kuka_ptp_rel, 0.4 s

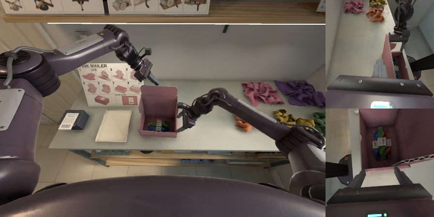R joints 45 44 -61 95 -67 -11 40, 459 -94 940, 3 46 -89, 100 -8 0, 84. L joints 94 22 -100 58 -63 45 33, 600 31 1129, -14 -65 -74, -98 22 0, 0. Torso joints 860. Base. Head 0 54. Camera 126 0 1561, 58 0 -81, 0 -100 0

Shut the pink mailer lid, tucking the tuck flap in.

R: GRIP(83.9)
L: PTP_REL {A1 -0.35, A2 -1.44, A3 0.22, A4 -0.49, A5 0.29, A6 -0.57, A7 0.78}
